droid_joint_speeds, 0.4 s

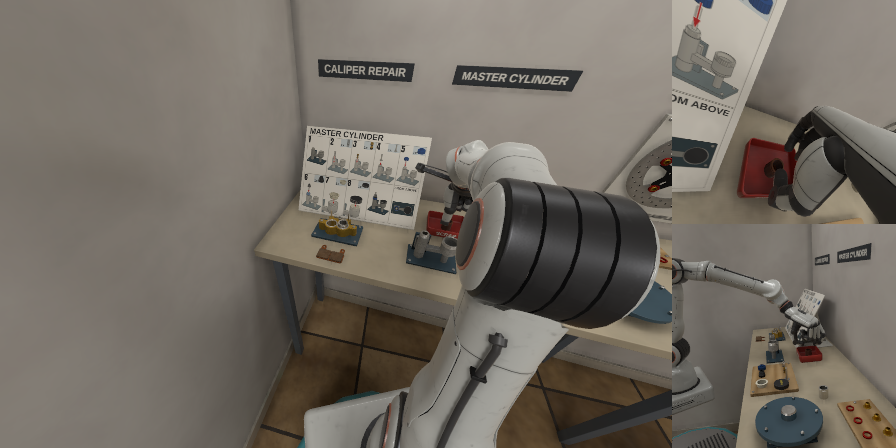R joints 31 7 104 -32 39 24, 577 -345 54, 2 -3 -100, 64 -77 4, 21, tips 23 37 155, 24 96 156, 9 63 102, -14 58 87, -31 55 81. Torso joints 335. Camera 24 140 561, 75 -14 -65, -18 -98 0

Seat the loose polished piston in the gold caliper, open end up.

[0.28, -0.07, -0.15, 0.47, -0.04, -0.80, 0.85, 0.000, 0.000, 0.000, 0.000, 0.000, 0.000, 0.000, -0.001, 0.003, 0.000, 0.000, 0.013, 0.000, 0.001, 0.004, 0.000]
